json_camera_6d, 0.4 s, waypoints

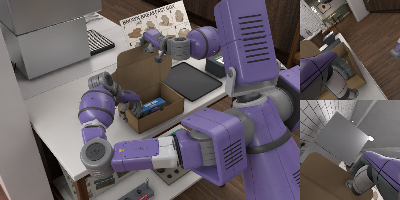R -25 -209 1333, -37 29 88, -46 -88 10, 0, tips 15 42 121, 19 54 123, 4 53 126, -12 55 122. L -71 64 1290, 2 79 61, -81 38 -46, 36, tips 15 -21 124, 21 -72 125, 3 -72 125, -12 -73 121. Base. Camera 1783, -2 -80 -60
{"right": {"position": [-0.025, -0.209, 1.333], "rotation": [-0.806, 0.369, -0.463, -0.461, -0.881, 0.101], "gripper": 0.000, "thumb": [0.015, 0.042, 0.121], "index": [0.019, 0.054, 0.123], "middle": [0.004, 0.053, 0.126], "ring": [-0.012, 0.055, 0.122]}, "left": {"position": [-0.071, 0.064, 1.290], "rotation": [0.591, 0.485, -0.645, -0.806, 0.376, -0.456], "gripper": 0.036, "thumb": [0.015, -0.021, 0.124], "index": [0.021, -0.072, 0.125], "middle": [0.003, -0.072, 0.125], "ring": [-0.012, -0.073, 0.121]}, "base": [0.000, 0.000, 0.000]}

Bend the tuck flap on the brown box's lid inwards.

{"right": {"position": [-0.028, -0.179, 1.362], "rotation": [-0.809, 0.366, -0.461, -0.292, -0.930, -0.225], "gripper": 0.000, "thumb": [0.021, 0.075, 0.102], "index": [0.020, 0.037, 0.115], "middle": [0.005, 0.039, 0.118], "ring": [-0.012, 0.047, 0.118]}, "left": {"position": [-0.072, 0.068, 1.293], "rotation": [0.587, 0.481, -0.651, -0.809, 0.367, -0.459], "gripper": 0.038, "thumb": [0.015, -0.021, 0.124], "index": [0.021, -0.072, 0.125], "middle": [0.004, -0.075, 0.127], "ring": [-0.012, -0.073, 0.121]}, "base": [0.000, -0.001, 0.000]}
